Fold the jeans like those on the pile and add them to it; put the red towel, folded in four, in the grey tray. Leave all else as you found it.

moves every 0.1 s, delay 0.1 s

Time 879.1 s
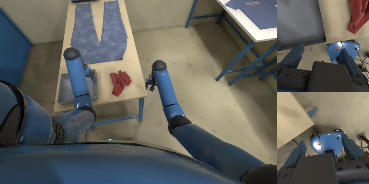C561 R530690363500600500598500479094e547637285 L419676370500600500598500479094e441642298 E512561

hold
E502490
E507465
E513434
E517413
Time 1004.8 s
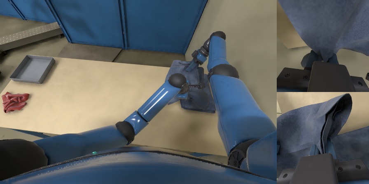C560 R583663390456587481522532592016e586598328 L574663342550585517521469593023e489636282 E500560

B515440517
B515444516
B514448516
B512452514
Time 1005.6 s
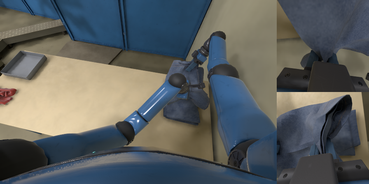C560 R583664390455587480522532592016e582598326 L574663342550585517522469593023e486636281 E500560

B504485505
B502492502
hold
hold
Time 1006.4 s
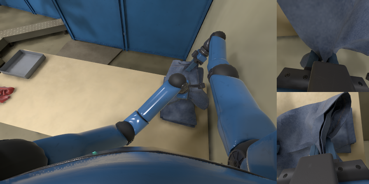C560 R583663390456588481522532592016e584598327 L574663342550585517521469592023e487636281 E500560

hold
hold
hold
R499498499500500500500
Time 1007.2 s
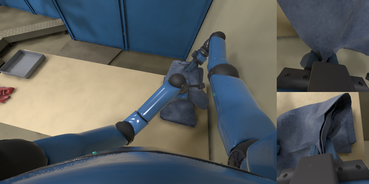C560 R583664390456588481523532592016e583599327 L574663342550585517522469592023e487636281 E500560

R500519500e500519501 L499519499e500520500
R500523500e501517501 L499523499e499522499
R500523500e501516502 L499523499e499522499
R500522500e501519501 L499522499e499522500
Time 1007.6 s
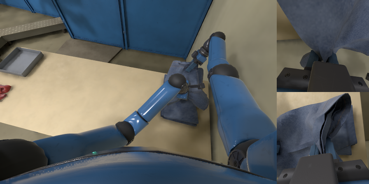C560 R583664390456587480523532592016e583597327 L574664342550585517521469593023e486636281 E500560

R500521499e500521500 L499522499e500522500
R500520499e500520500 L499521499e500521500
R500518500e500521500 L499518499e500520500
R500518500e500522500 L500518499e500521500
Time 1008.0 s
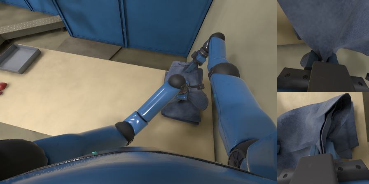C560 R583665390456588480523532592016e583597327 L574665342550585517522469593023e486637281 E500560

R499521499e500521500 L500520499e500522500
R499521499e500520500 L499521499e500522499
R500519500e500520500 L499520499e499521500
R500518500e500521500 L499519499e500521500
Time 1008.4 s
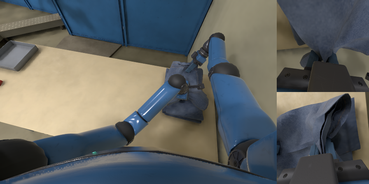C560 R583665390456587480523532592016e583597327 L574665342550585517522469593023e486637281 E500560

R500519499e500521500 L500519498e500521500
R500518499e500521500 L500518499e500521500
R500518500e500521500 L499519499e500521500
R499520499e500522500 L499520499e500522500
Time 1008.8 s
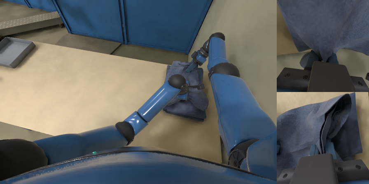C560 R583665390456588481523532592016e583596327 L574665342550585517522469593023e486636281 E500560

R499520499e500522500 L499520499e500521500
R499517499e500523499 L500517500e501520500
R500513499e499523498 L500512500e501518501
R500509498e500515499 L500507501e501511501
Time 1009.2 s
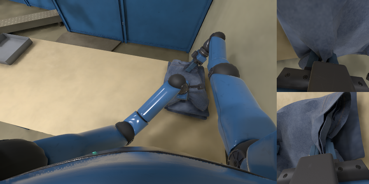C560 R583663390456588481523531592016e583598327 L574664342550585517522469593023e487637281 E500560

hold
hold
hold
hold
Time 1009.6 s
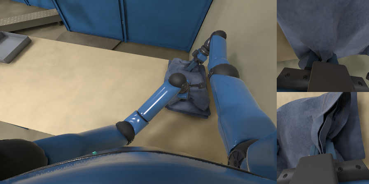C560 R583662391456588481523531592016e584597327 L574662342551584517522468592023e487636282 E500560

hold
R500504500501499500500 L499503498499500501500
R501504502502499500515 L498504495499500502515
R501504503503499499505 L499504493499499502503
R501503503504499499514 L499502493498499502511
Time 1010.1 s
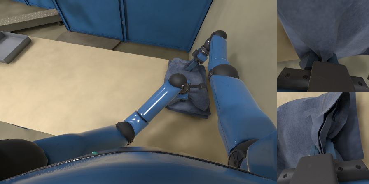C560 R584662391456588483522529593016e584598327 L574662340550585516522469593023e487636281 E500560

R502502504504500499500 L499502493497500502500
R502502506504500499522 L499501493496500502519
R501501505504500499500 L499499495496500501500
R501499504504500499513 L499499494496500501520
